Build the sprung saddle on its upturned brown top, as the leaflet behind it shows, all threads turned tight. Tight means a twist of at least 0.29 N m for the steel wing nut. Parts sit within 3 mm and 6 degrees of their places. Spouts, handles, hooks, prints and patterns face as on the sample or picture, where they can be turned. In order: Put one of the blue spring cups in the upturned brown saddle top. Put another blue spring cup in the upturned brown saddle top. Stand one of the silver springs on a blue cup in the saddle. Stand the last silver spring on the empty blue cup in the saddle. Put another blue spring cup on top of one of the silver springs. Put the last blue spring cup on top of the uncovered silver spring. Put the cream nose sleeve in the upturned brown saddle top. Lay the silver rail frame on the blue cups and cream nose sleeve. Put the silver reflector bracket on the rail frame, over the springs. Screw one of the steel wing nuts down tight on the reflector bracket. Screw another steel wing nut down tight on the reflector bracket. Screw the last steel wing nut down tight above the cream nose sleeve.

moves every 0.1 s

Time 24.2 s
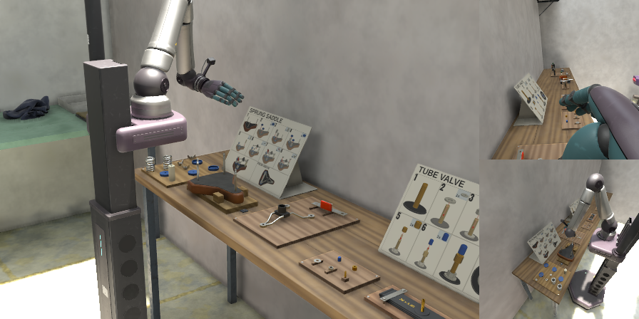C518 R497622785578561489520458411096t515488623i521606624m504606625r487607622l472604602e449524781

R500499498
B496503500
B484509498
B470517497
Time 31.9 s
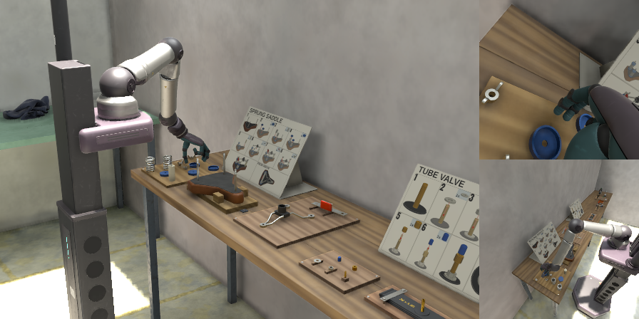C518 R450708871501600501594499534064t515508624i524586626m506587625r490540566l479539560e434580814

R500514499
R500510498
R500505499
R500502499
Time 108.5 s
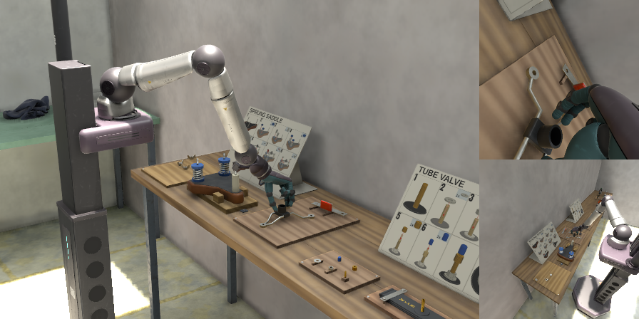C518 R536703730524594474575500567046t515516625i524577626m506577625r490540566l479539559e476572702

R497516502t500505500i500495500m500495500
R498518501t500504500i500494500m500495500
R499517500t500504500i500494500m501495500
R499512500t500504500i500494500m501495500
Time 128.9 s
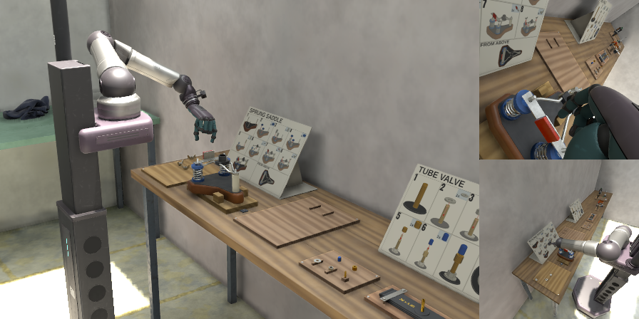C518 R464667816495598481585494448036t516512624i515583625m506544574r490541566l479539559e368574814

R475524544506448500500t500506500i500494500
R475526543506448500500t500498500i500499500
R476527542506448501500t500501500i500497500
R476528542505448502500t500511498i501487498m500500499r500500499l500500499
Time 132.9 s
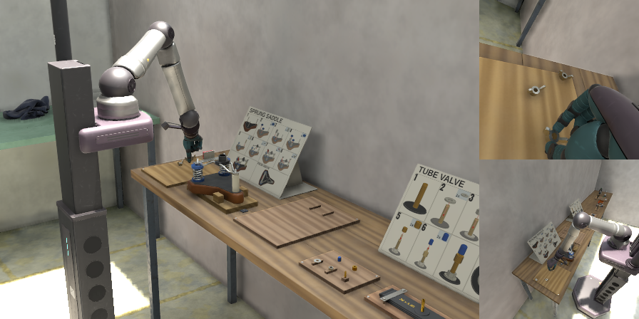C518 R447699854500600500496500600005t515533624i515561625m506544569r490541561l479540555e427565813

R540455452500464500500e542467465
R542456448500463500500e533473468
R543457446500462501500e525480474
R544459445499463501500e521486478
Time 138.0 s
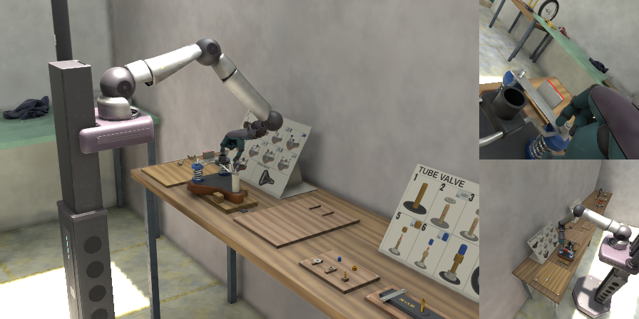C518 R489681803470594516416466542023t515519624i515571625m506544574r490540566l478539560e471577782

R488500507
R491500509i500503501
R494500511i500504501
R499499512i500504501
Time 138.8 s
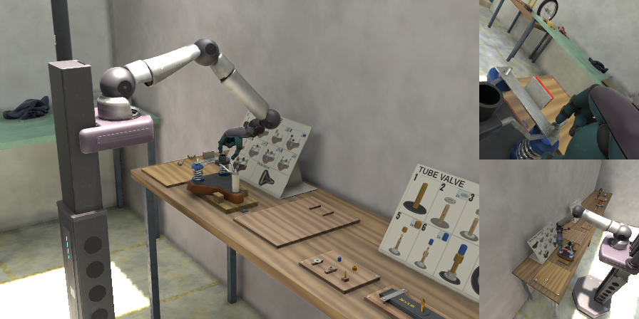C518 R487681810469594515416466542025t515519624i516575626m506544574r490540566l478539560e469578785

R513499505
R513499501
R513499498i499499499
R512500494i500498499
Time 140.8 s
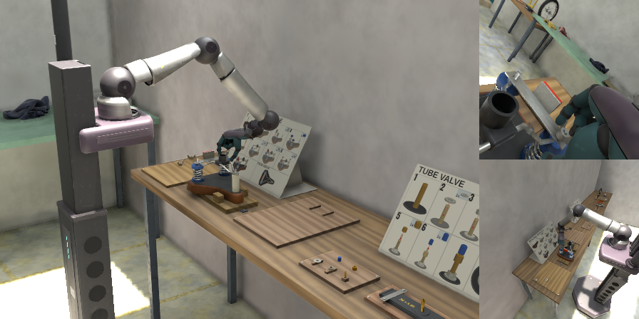C518 R486681806469594515416466542024t515519624i516573625m506544574r490540566l478539560e470576784

R502499512i499504500
R505499511
R508499510
R511500507i499502501
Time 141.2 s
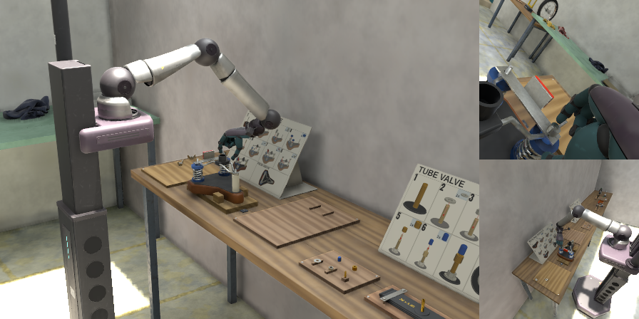C518 R488681810469594515416466542026t515519624i515576625m506544574r490540566l478539560e469578784

R513500504
R513500501i499499500
R513499498
R512499495i500496500
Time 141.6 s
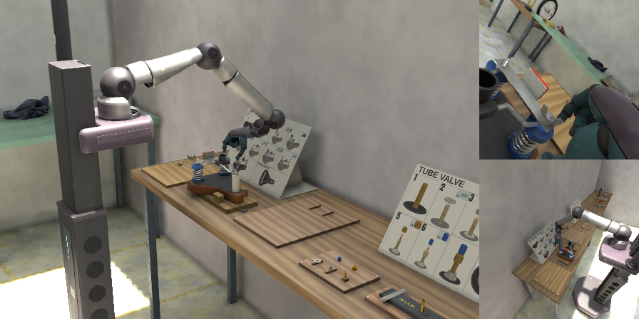C518 R492681811469594515416466542026t515519624i514578626m506544574r490540566l478539560e471581784

R511499492
R508500489i501495500
R505500487
R501500486i501495499
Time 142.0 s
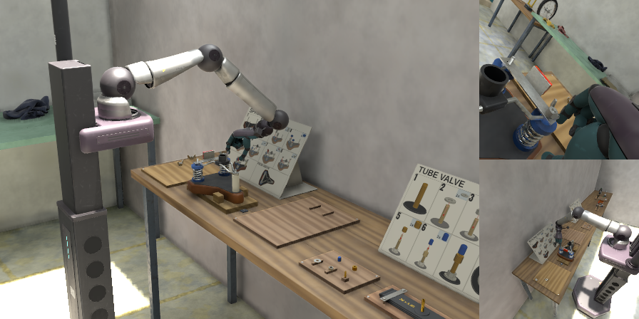C518 R495681808469594515416466542025t515519624i515575626m506544574r490540566l478539560e472582782

R497499486
R493499487
R490499489i500498500
R487500491
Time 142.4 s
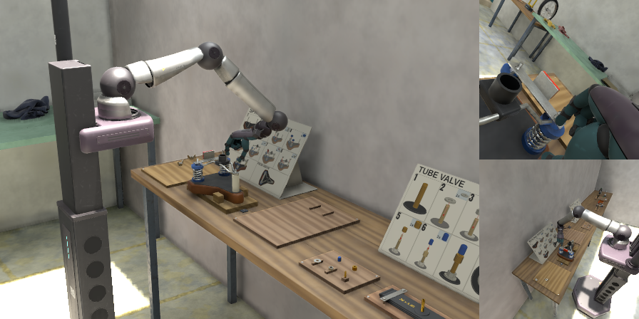C518 R493681804470594516416466542024t515519624i515572625m506544574r490540566l478539560e472580781

R485500494
R485500497i500501500
R485499500
R487499503i500502500
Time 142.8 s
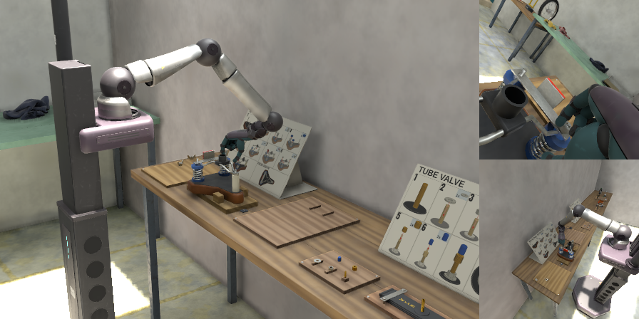C518 R488681803470594515416466542023t515519624i515571625m506544574r490540566l478539560e471577782

R488499506i500503501
R491498509497500495500i500504501
R493496511495500490500
R496494513492500485500i500503500
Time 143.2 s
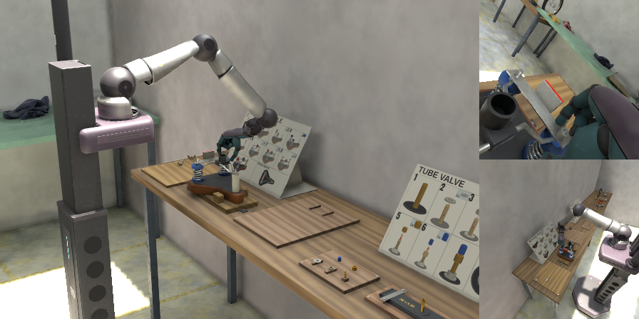C518 R486681806476596512414473543024t515519624i515573626m506544574r490540566l478539560e468574785

R499493514491500482500i500503500
R503494513491500481500
R504494511492497482500i499503500
R500497505495485487500
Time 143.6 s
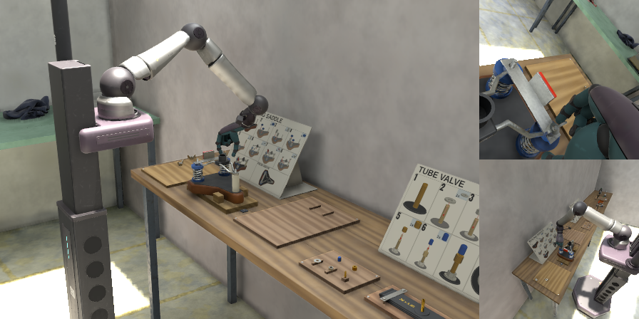C518 R487679810496600502410496543025t515520624i515576626m506544574r490540566l478539560e458565792

R494500500497472493500
R493502498499474498500i499500500
R495501498500484500500i500498500
hold
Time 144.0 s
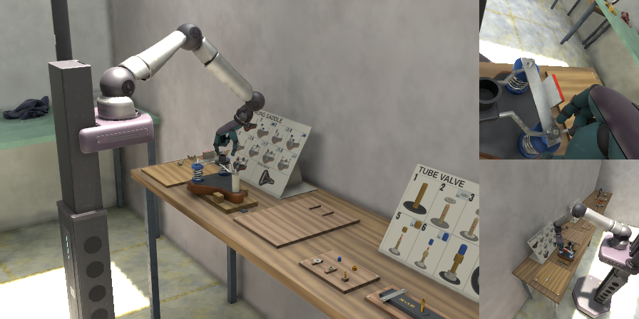C518 R486680810500600500402500519025t515519624i515576626m506544574r490540566l478539560e454565797

hold
hold
R499500498500504500500t500506500i500493500
R498500499500508500500t500512500i501487500
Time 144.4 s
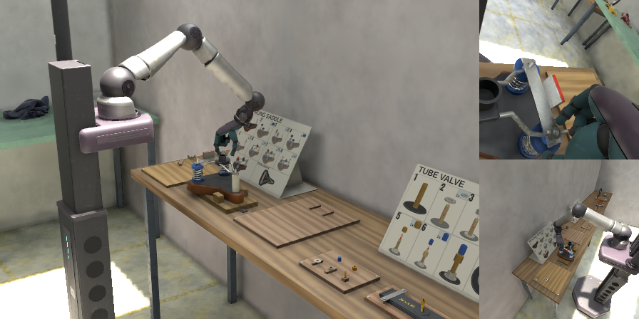C518 R485680810500600500402500520020t515522624i515571626m506544574r490540566l478539560e454565797

R498500499500513500500t500506500i500493500
R497500499500516500500t500505499i500494499m500500499r500500499l501500499
R497501499500520500500t501507498i501492497m500500497r500500497l501500497e504491491
R497501499500524500500t500508498i501491497
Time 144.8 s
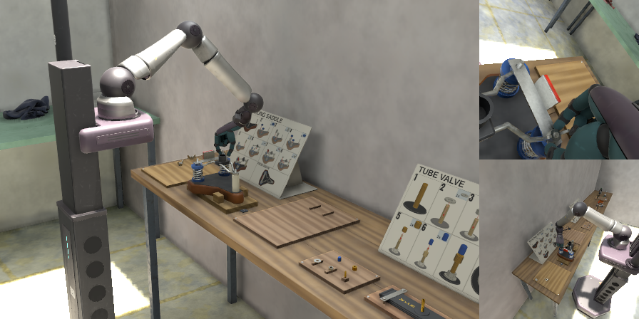C518 R485680810500600500406500535009t515530624i515564625m506544573r491540565l479539558e454564795

R498500499500531500500t500507499i501491498m500500497r500500497l501500497
R499500499500537500500t500504499m500500497r500500497l501500497
R499499499500542499500t501505499m500500497
R499500499500545499500m500500497r499500497l500500498
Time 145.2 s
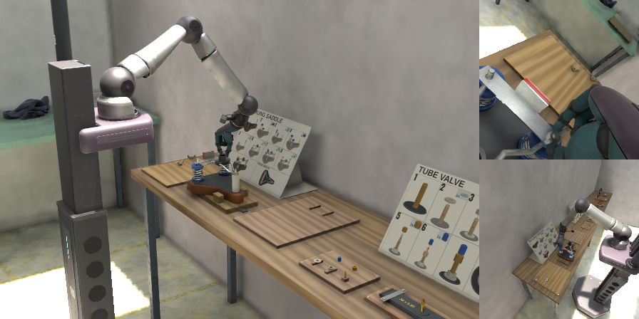C518 R484680810500600500432500574004t515533623i516561625m507544568r491540561l480539555e455559792

R499500499500547500500t501502500i500497500m500500497r499500497l500500498
R499500498501548500500t501501500i500499500m500500497r499501498l500501499
R500500498501548500500m500500499r500502500l500501500
R500500498500547499500t502503499
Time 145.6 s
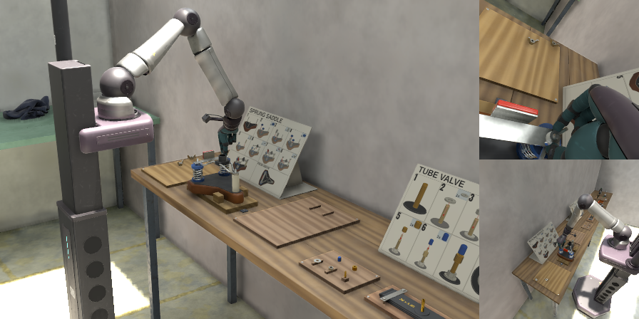C518 R484680810500600500482500598005t514532624i516561625m507544566r490541559l479540553e453552788

R500500499500547500500m500500501
R499499499500547500500t502502500e484487503
R499499499500548500500m500500501
R499499499500548500500t501502500i500497499r500500501l500500501
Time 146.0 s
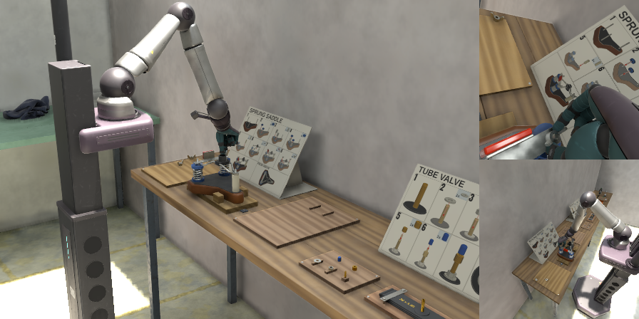C518 R484680811499600500536500593006t514532624i516561625m507544567r490542559l479540554e449547788

R499500498500548499500t501503499
R500500498500548499500t502505499i500495499e458502533
R500500498499548499500t503506499m500500499r500500499l500500499
R501499498500548500500t504506499i501493498m500500498r500501498l500501498
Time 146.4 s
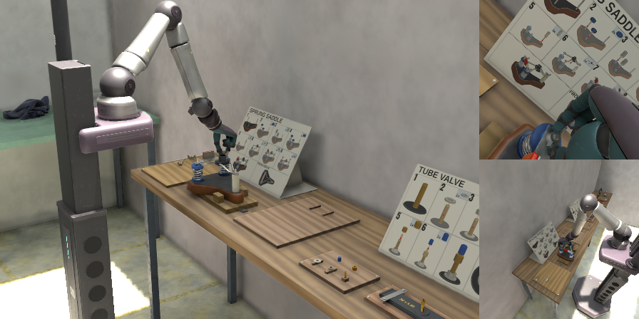C518 R484680811500600500580500560005t511533624i516561625m507544566r490542560l478540554e436546797

R501499497500549500500t504508499i500492498r500501497
R502500496500549499500t505508498m500501498l500501498
R501500496499549499500i500493498m500501498r499501498
R501500495499549499500t505506499i500495499
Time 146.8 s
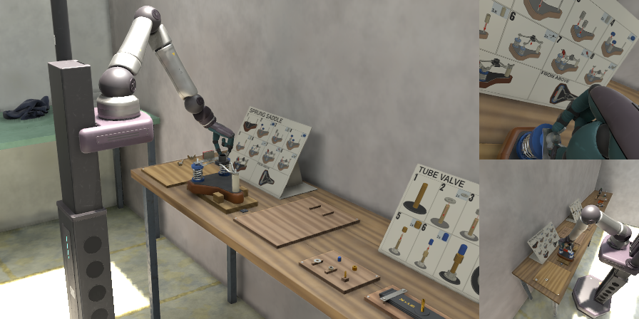C518 R484680811500600500600500509005t510532624i517560625m507545564r490543557l478542552e416551809

R500500495500548500500t505505499i500496499m500500501r500500501l501500501
R500499494500546500500t506504500i499498500m500499503r500499502l501499502e436554526
R499499494500543500500t506503500i498499500m500499504r500499503l501499503e451552519
R499499494499540499500i499500499m500499504r500499503e465548514
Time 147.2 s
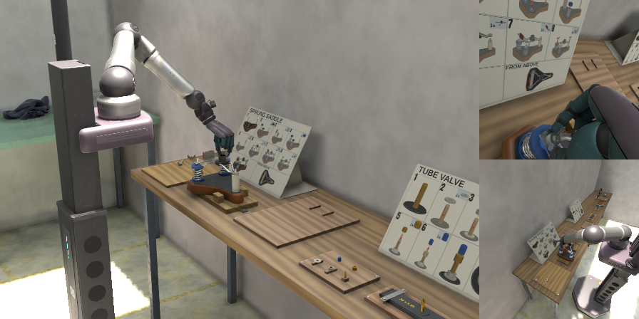C518 R484680811500600502591501458006t507531624i517559626m507544567r490542559l479541554e394567818

R498500494498536500500t507503500i498500499m500500503r500499503l500499503
R498500494498531500500i498501500m499500503r500499503
R498499494499521500500
Rt510502501m500500502r500500502l501500501
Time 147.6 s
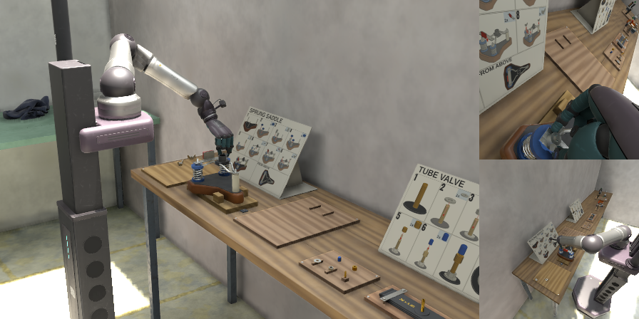C518 R484680811501600501574500433005t505532623i518560625m506544570r490541563l478540556e389578820

Rm500500502l501500501
Rt510501501
Rl500500501
Rr500499501
R499499498500500500500
Rm500500501
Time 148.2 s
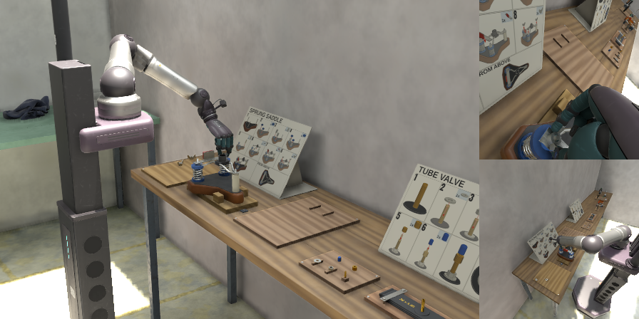C518 R484680811501600502574500432005t505532624i518561626m506544572r490540564l479540558e389578820

hold
hold
R500499499500500500500
hold
hold
